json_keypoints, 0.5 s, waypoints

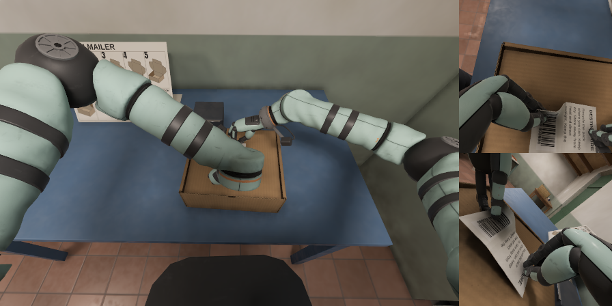R 493 -36 132, 3 29 -96, 10 95 29, 0, tips 12 34 104, 18 41 105, 3 41 105. L 404 -3 139, 73 -29 -62, 28 -70 66, 0, tips 12 -35 104, 17 -41 105, 4 -43 105. Base. Head -2 49. Camera 119 -4 593, 58 -2 -81, -3 -100 0
{"right": {"points": [490.0, -70.8, 246.4, 492.4, -45.2, 128.8, 494.3, -26.1, 134.7], "thumb": [12.0, 34.4, 103.6], "index": [18.2, 41.5, 105.3], "middle": [3.3, 41.0, 105.0]}, "left": {"points": [315.7, 30.8, 213.4, 406.6, -10.5, 145.9, 400.9, 3.5, 132.8], "thumb": [12.0, -35.2, 103.9], "index": [17.4, -40.9, 105.1], "middle": [3.5, -43.2, 105.2]}, "base": [0.0, 0.0, 0.000], "head": [-0.029, 0.851]}

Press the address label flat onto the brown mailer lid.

{"right": {"points": [490.3, -71.2, 240.2, 492.8, -45.7, 122.6, 494.7, -26.4, 128.6], "thumb": [12.7, 37.2, 103.2], "index": [18.2, 39.7, 104.8], "middle": [3.2, 39.8, 104.3]}, "left": {"points": [315.8, 30.6, 213.3, 406.6, -10.6, 145.9, 401.0, 3.4, 132.7], "thumb": [19.5, -47.4, 99.0], "index": [16.6, -33.0, 102.1], "middle": [3.9, -37.8, 102.4]}, "head": [-0.028, 0.849]}
